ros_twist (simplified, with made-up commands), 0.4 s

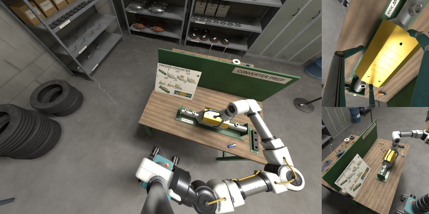R 555 -262 149, 8 1 -100, 99 11 8, 168, tips 0 -48 205, 104 40 187, -105 40 187. Base. Camera 97 17 991, 41 19 -89, 41 -91 -1

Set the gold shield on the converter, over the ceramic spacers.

twist: {linear: {x: 0.006, y: 0.002, z: -0.016}, angular: {x: -0.02, y: 0.15, z: 0.00}}
gripper: {position: 0.153}
thumb: {thumb_x: 0.000, thumb_y: 0.000, thumb_z: 0.000}
index: {index_x: 0.000, index_y: 0.000, index_z: 0.000}
middle: {middle_x: 0.000, middle_y: 0.000, middle_z: 0.000}
cmd_vel: {linear: {x: 0.000, y: 0.000}, angular: {z: 0.000}}
